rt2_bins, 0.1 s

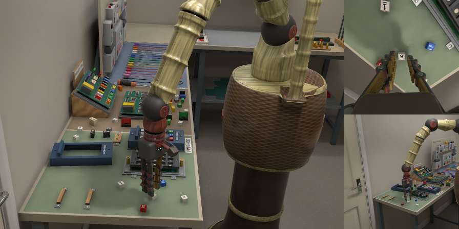R 422 473 51, 0 1 -100, -57 -82 -1, 27. Base. Camera 284 1449 797, 8 -89 -44, -99 -11 5

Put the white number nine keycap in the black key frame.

0 127 128 123 128 128 128 234 128 128 128
